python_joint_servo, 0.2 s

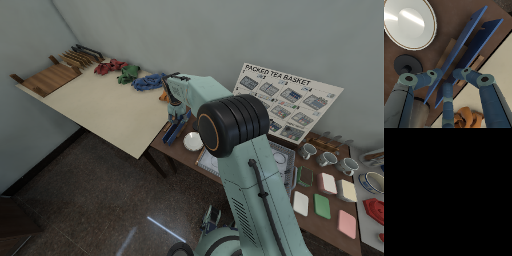R joints -53 49 65 -8 61 -33, 369 510 111, 0 0 -100, 0 100 0, 22, tips 0 -19 147, 16 9 146, -16 10 146. Torso joints 263. Base. Head 28 58. Camera 34 243 698, 47 25 -85, 48 -88 0
arm.servo_j([-0.923, 0.851, 1.137, -0.135, 1.061, -0.584])
arm.gripper.move(0.022)
arm.move_thumb(0.000, -0.019, 0.147)
arm.move_index(0.016, 0.009, 0.146)
arm.move_middle(-0.016, 0.010, 0.146)
torso.move(0.263)
base.move(0.000, 0.000, 0.000)
head.move(0.495, 1.007)

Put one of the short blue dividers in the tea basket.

arm.servo_j([-0.917, 0.877, 1.144, -0.137, 1.028, -0.584])
arm.move_index(0.016, 0.010, 0.146)
